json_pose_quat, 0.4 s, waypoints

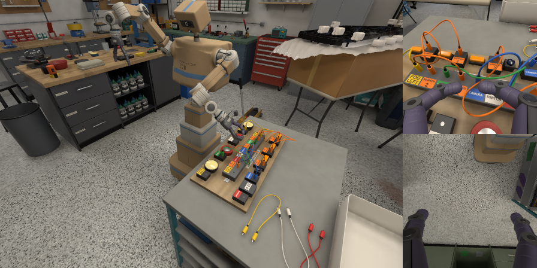R 430 -291 1224, 2 0 -100, 0 100 0, 126, tips 0 -74 146, 0 74 147. L 345 572 964, -24 78 -57, 96 29 0, 22, tips 0 20 130, 0 -19 131. Base. Camera 1089 845 1551, -64 -48 -60, -60 80 0
{"right": {"position": [0.430, -0.291, 1.224], "rotation": [0.011, 0.001, 1.000, 0.000], "gripper": 0.126, "thumb": [0.000, -0.074, 0.146], "index": [0.000, 0.074, 0.147]}, "left": {"position": [0.345, 0.572, 0.964], "rotation": [0.371, -0.529, -0.712, -0.274], "gripper": 0.022, "thumb": [0.000, 0.020, 0.130], "index": [0.000, -0.019, 0.131]}, "base": [0.000, 0.000, 0.000]}

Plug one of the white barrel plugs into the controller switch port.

{"left": {"position": [0.345, 0.573, 0.984], "rotation": [0.372, -0.528, -0.712, -0.273], "thumb": [0.000, 0.019, 0.130]}}
